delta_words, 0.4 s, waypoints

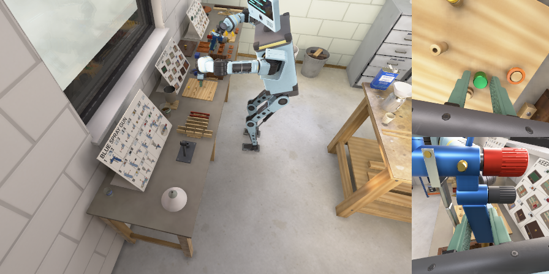R 59 1014 1715, -39 27 -88, -91 -23 33, 28. L -35 1249 1525, -1 100 0, 7 0 100, 33. Base. Camera 2079, 0 79 61, 100 -1 0

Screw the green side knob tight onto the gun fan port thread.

R up 1 tipaway 0 close 28 L right 0 tipaway 0 close 14 B500500500
